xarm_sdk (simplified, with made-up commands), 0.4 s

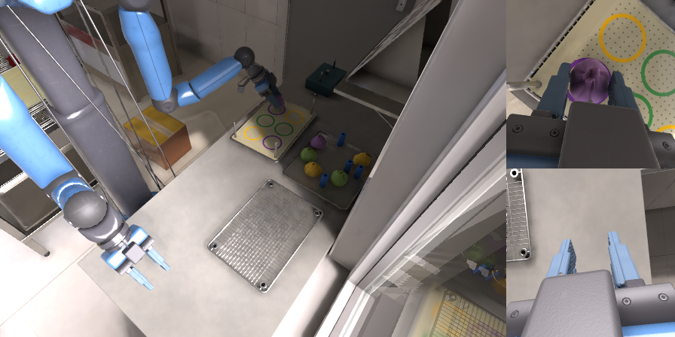R 500 -248 146, 57 1 -82, 0 -100 -1, 42. L 355 534 63, 50 28 -82, 50 -87 0, 48. Base. Camera 821 -302 848, -35 50 -79, 82 57 -1
right.set_servo_cartesian([500.4, -248.2, 145.7, -179.3, -35.0, -0.6])
right.set_gripper_position(379)
left.set_servo_cartesian([355.2, 533.6, 63.1, 180.0, -35.2, 29.7])
left.set_gripper_position(436)
base.move(0.0, 0.0, 0.0)

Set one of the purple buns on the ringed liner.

right.set_servo_cartesian([500.5, -248.2, 145.6, -179.3, -35.0, -0.7])
left.set_servo_cartesian([354.8, 534.0, 38.8, 180.0, -35.2, 29.7])
left.set_gripper_position(617)
base.move(-0.1, 0.0, 0.0)
